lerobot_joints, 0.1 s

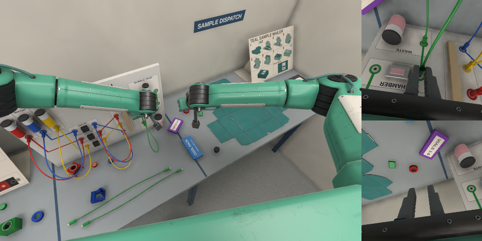R joints 76 38 -97 106 -140 67 -104, 648 -134 198, 56 5 -83, -8 100 0, 22. L joints 91 16 -120 93 -128 70 -67, 668 77 172, 53 19 -82, -34 94 0, 10. Torso joints 774. Base. Camera 132 -13 759, 62 -10 -78, -17 -99 0
{"right_j1.pos": 75.7, "right_j2.pos": 37.7, "right_j3.pos": -96.5, "right_j4.pos": 106.2, "right_j5.pos": -139.6, "right_j6.pos": 66.9, "right_j7.pos": -103.7, "right_grip.pos": 20, "left_j1.pos": 90.7, "left_j2.pos": 16.4, "left_j3.pos": -119.8, "left_j4.pos": 93.1, "left_j5.pos": -128.2, "left_j6.pos": 69.7, "left_j7.pos": -67.3, "left_grip.pos": 9, "t1.pos": 774.3, "forward.pos": 0.0, "left.pos": 0.0, "turn_left.pos": 0.0}

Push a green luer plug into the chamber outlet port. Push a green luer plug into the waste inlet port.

{"right_j1.pos": 75.7, "right_j2.pos": 37.7, "right_j3.pos": -96.5, "right_j4.pos": 106.1, "right_j5.pos": -139.5, "right_j6.pos": 66.9, "right_j7.pos": -103.7, "right_grip.pos": 20, "left_j1.pos": 90.6, "left_j2.pos": 16.4, "left_j3.pos": -119.7, "left_j4.pos": 92.1, "left_j5.pos": -128.0, "left_j6.pos": 69.1, "left_j7.pos": -68.1, "left_grip.pos": 0, "t1.pos": 774.3, "forward.pos": 0.0, "left.pos": 0.0, "turn_left.pos": 0.0}
